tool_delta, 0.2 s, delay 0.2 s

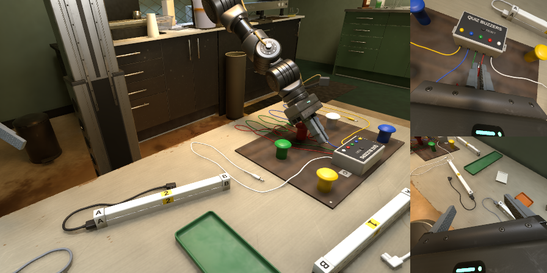R -390 221 366, 82 52 -24, -6 -33 -94, 110. L 311 363 596, 48 73 -49, -72 0 -70, 7. Base. Camera 407, -2 50 87, 100 4 0

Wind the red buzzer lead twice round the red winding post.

R501499500500500500500 L451543452499497500493 B500500500
